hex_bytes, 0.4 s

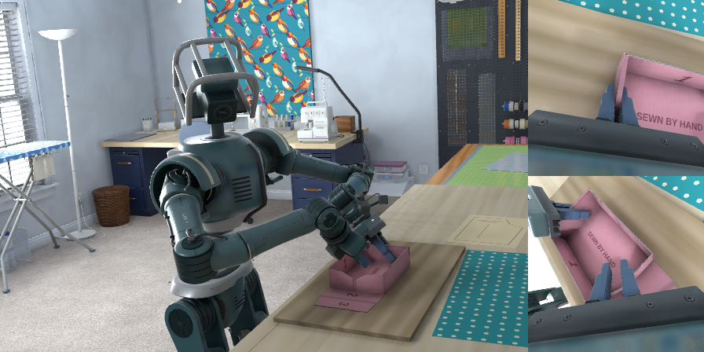R 195 548 1495, 46 74 49, 56 18 -81, 15. L 300 604 1664, 57 76 -32, -48 -1 -88, 7. Base. Camera 639, -2 21 98, 100 8 0

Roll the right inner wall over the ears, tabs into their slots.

65B9156135B4599C09EA38328007C7800800800F0F800800800
